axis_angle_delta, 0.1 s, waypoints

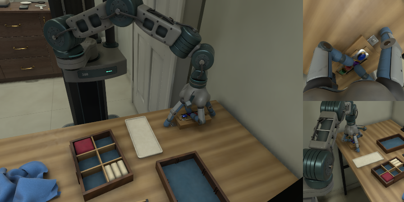R 546 324 14, 1 1 -100, -100 7 -1, 9, tips 0 -13 123, 101 0 154, 0 15 123, -107 0 152. Camera 1005 -77 512, -73 36 -59, 40 92 6

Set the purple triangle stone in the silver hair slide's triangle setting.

position: -0.2 -0.1 0.5; rotation: -0.51 0.46 -0.73 1.1; gripper: 0.0; thumb: 0.0 0.7 -0.2; index: -0.4 0.0 0.2; middle: 0.0 -1.3 -0.7; ring: -0.2 0.0 -0.1
